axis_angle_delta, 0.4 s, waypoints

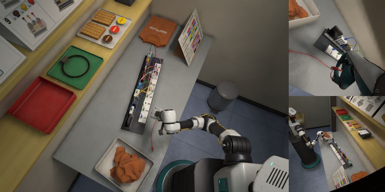R 354 -402 180, -31 -18 -93, 91 -34 -23, 2, tips 17 34 107, 18 57 108, 7 44 65, -10 42 58, -22 41 53. Base. Camera 437 31 1352, 2 -45 -89, -100 -9 2

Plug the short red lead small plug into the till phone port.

position: 3.4 2.2 2.4; rotation: 0.00 0.03 1.00 28.6; gripper: 0.0; thumb: 0.1 0.6 -0.3; index: 0.1 -0.6 -0.3; middle: 0.0 0.1 -0.2; ring: 0.0 0.0 -0.2; little: 0.0 0.1 -0.1
base: 0.0 0.0 0.0
